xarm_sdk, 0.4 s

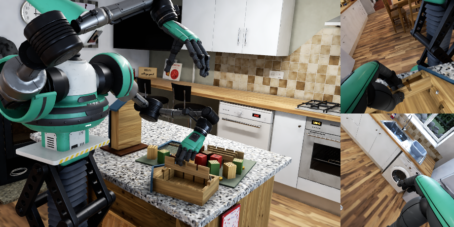R 431 7 525, 0 0 -100, 100 0 0, 96, tips 15 -12 123, 21 106 124, 4 106 125, -13 107 122, -28 104 102. L 308 282 129, -30 2 -95, 4 100 1, 1, tips 15 -38 124, 24 -54 125, 7 -55 125, -10 -43 56, -22 -42 51. Base. Camera 797 -815 608, -43 87 -23, 89 45 5
right.set_servo_cartesian([431.2, 7.3, 525.3, -179.8, 0.1, 90.0])
right.set_gripper_position(850)
right.move_thumb(14.9, -12.0, 123.1)
right.move_index(21.1, 105.6, 124.2)
right.move_middle(3.9, 106.3, 125.3)
right.move_ring(-12.6, 106.7, 121.6)
right.move_little(-28.2, 104.4, 102.2)
left.set_servo_cartesian([308.3, 282.2, 128.7, 179.3, -17.4, 178.0])
left.set_gripper_position(9)
left.move_thumb(15.2, -38.4, 123.8)
left.move_index(23.8, -54.2, 125.4)
left.move_middle(6.6, -54.6, 125.1)
left.move_ring(-9.9, -42.8, 56.1)
left.move_little(-22.0, -42.3, 50.8)
base.move(0.0, 0.0, 0.0)

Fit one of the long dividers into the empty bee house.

right.set_servo_cartesian([430.7, 7.3, 525.6, -179.8, 0.1, 90.0])
left.set_servo_cartesian([304.0, 280.6, 126.5, 184.4, -16.5, 178.6])
left.set_gripper_position(0)
left.move_thumb(16.2, -54.4, 118.0)
left.move_index(21.4, -45.8, 122.2)
left.move_middle(5.5, -46.8, 121.0)
left.move_ring(-10.0, -43.0, 56.1)
left.move_little(-21.6, -42.3, 50.7)
base.move(0.1, 0.1, 0.0)
